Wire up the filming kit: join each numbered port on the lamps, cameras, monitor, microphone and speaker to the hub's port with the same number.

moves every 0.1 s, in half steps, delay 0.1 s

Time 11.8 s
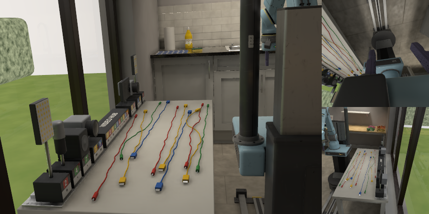C516 R613559596500600499599500487072e612456534

hold
R498500499500498500500
R494500498502496501500
R481502493504486499500
R467506485509474496500
R448508478513462497500
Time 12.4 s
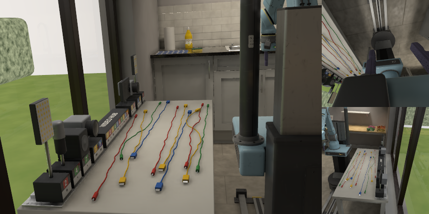C516 R610560595500600502600500495072e610455532

R429510471517448498500
R416512467521438499500
R408512463524434502500
R410512464523434506500
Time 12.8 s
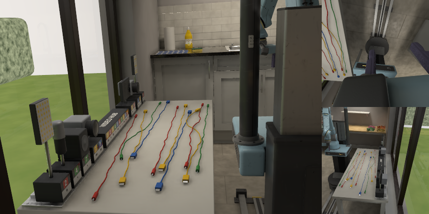C516 R594562589498599516593497535072e607453525

R408512463521434508500
R410512464518436511500
R418512466517442513500
R424512467515446514500
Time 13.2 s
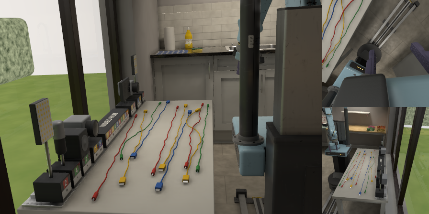C516 R575565581481595525566493575072e608452524

R426510468511448513500
R429508471510450515500
R428510468508448517500
R424510465507444519500
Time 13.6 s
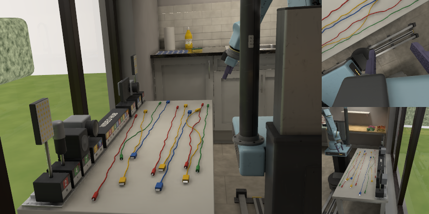C516 R559567574462590522532490594072e615456533

R426508466507448519500
R443506474504460516500
R463504484501474511500
R481502493500486506500
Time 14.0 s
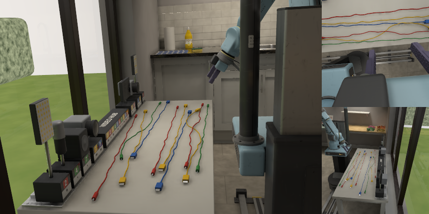C516 R545569567446584510499488599072e621463546

R493502496499494502500
hold
hold
hold
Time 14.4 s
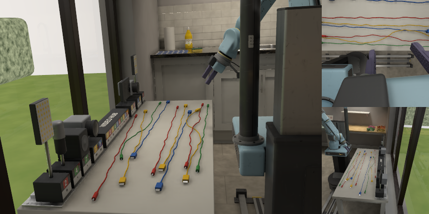C516 R543569566444583508495488599072e621463548

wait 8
R499500498500500500460
R496502493500498500460
R487506480501494498460
R476510465499490496466
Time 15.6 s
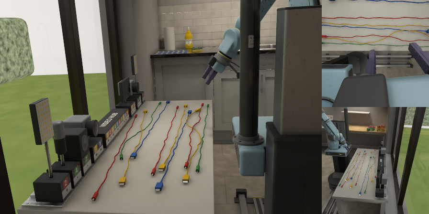C516 R542569565444583507494488599057e619463548

R461516444499484496500
R451522429499478496500e424496496
R447524421500476494500e412494487
R439526405500470492500e394496480
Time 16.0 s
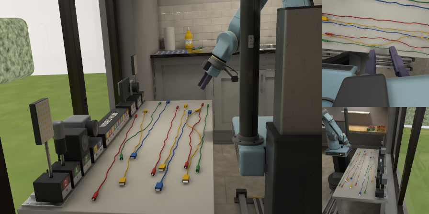C516 R535573555447584501483488598029e607463548

R431528394500468492500e387498474
R437526404502472492500e396502472
R445524413502476494500
R447524420502476494500
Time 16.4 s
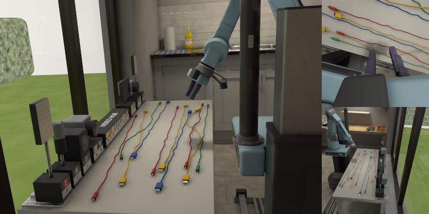C516 R522578535452587491462489592029e585463542

R447524420503476495500
R446524415503474495500
R443524412504474493500
R441526410504474493500
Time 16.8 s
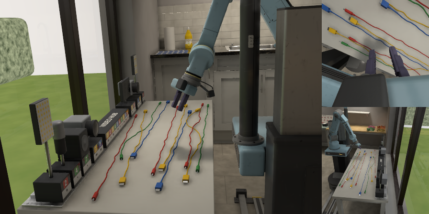C516 R510584517459590484445490583029e566466533

R435528402504470493500
R434528399504468493500
R431530394506468493500
R428530390506468493500
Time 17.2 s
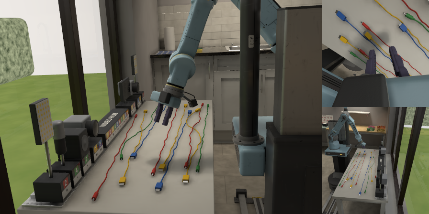C516 R495590495469592478427491568029e547474521

R429530394505468495500
R430530396507468496500
R431530394507468496500
R430530396507468496500
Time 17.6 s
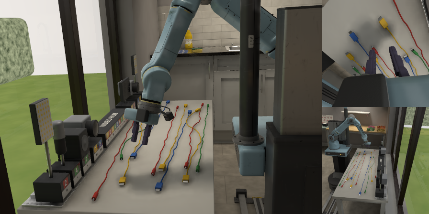C516 R480597472478595476412492547029e532486508

R430532398507468496500
R430530396507468498500
R437526404507470498500
R443524418506474500500
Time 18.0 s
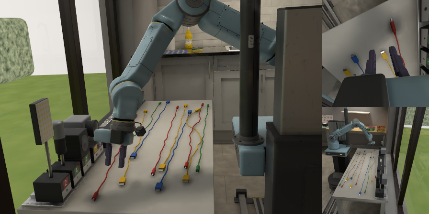C516 R464604449488597477403493523029e520503495

R455518436506480500500
R469514454504486501500
R480508474502492501500
R489504487500496500500
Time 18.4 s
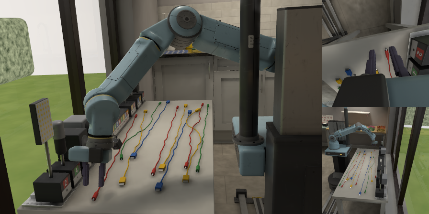C516 R456608437491598480401493509029e515513486

hold
hold
hold
R500500500e497504510
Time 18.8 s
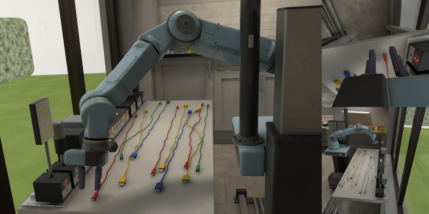C516 R455608436492597479401493508029e515514486

Re495510517
Re495512519
hold
R500500500
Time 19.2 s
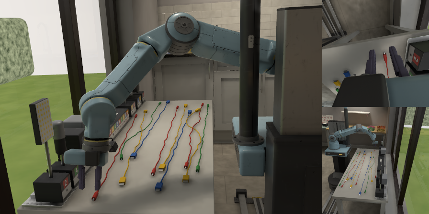C516 R455608436492597479401493508029e514516489

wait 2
B502500500
B511500500
B525500500
B535500500
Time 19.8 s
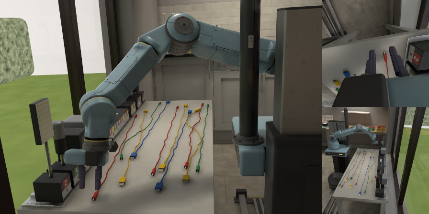C516 R455608438492598480401493508029e515516494

B536500500
B526500500
hold
hold
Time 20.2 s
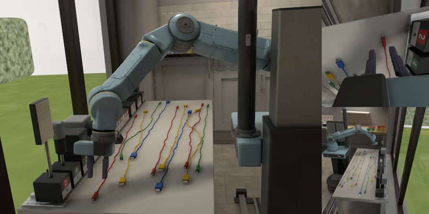C516 R457608452491597479401493508029e516516505

hold
hold
hold
hold
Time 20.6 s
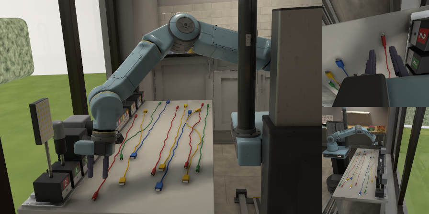C516 R457608451492597479401493508029e516516504

R498520501499498496500
R493542504500498492500
R490558506500498492500
R493562504500496492500
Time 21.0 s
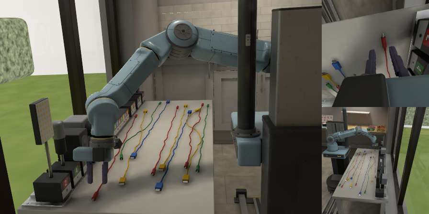C516 R456616452496598479400498507029e514524504

R496548501
R498530499
R500510500
hold
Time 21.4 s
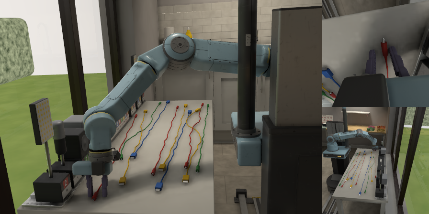C516 R455623452499598479400500505029e512530503

hold
R500502500500500500471
hold
hold
hold
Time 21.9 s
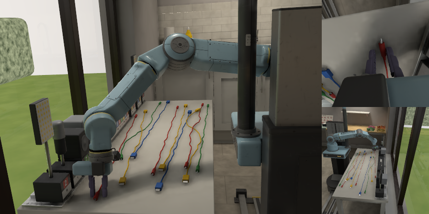C516 R455623452499598479400500505012e512530503

hold
hold
hold
hold
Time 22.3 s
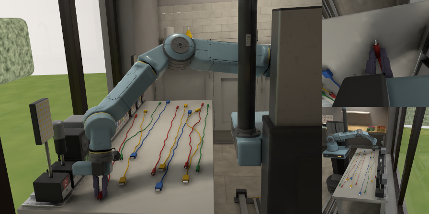C516 R455623452499598479400500505010e512530503

R502488501
R504472499
R504446499500506500500
R506428500500514500500
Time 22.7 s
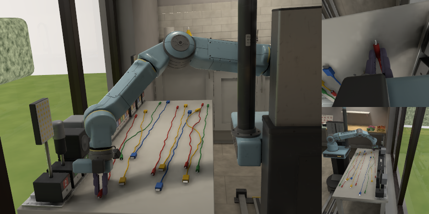C516 R456617452498598479400500507010e514525504

R504420499500530500500
R500424500500548500500
R496440501498562499500
R491462504498568499500e516462488
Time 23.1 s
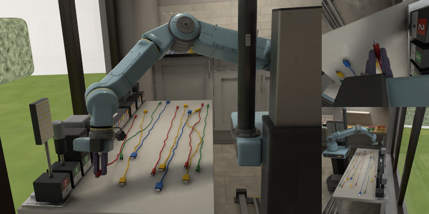C516 R456602452492598480406499534010e518511503

R489482511501570498500e510478492
R491496525501568498500e506486500
R496500545500570500500e511478507
R499502566500570500500e515470506
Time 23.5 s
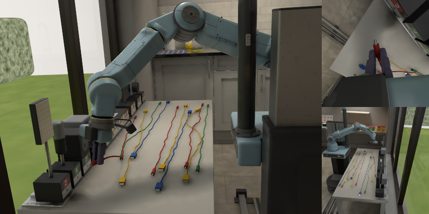C516 R454599456484598487436500577010e521506502

R501502587500570500500e519462505
R505502605500568500500
R507502620500566500500
R509504627500560500500
